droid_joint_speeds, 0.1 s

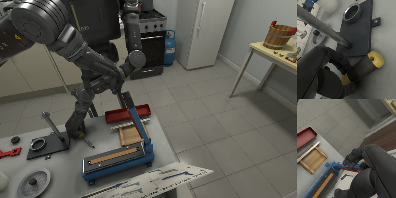R joints 82 30 -62 79 95 -90 -37, 506 -115 377, -1 -17 -98, 8 98 -17, 52, tips 15 13 124, 23 80 125, 6 81 126, -10 40 66, -22 40 60. L joints 41 -11 -89 68 26 -47 16, 309 -252 19, 9 3 -100, -33 95 0, 24, tips 15 -27 125, 24 -66 126, 7 -66 126, -10 -40 66, -22 -39 60. Torso joints 391. Base. Camera 877 -176 659, -63 38 -68, 52 85 -1

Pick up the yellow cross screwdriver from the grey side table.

[0.00, 0.00, 0.00, 0.00, 0.00, 0.00, 0.00, 0.46, 0.000, 0.000, 0.000, 0.000, 0.000, 0.000, 0.000, 0.000, 0.000, 0.000, 0.000, 0.000, 0.000, 0.000, 0.000, -0.02, 0.00, -0.01, 0.02, -0.10, 0.00, 0.04, 0.92, 0.000, 0.000, 0.000, 0.001, -0.011, -0.002, 0.000, 0.000, 0.000, 0.000, 0.000, 0.000, 0.000, 0.000, 0.000, 0.000, 0.000, 0.000, 0.00]
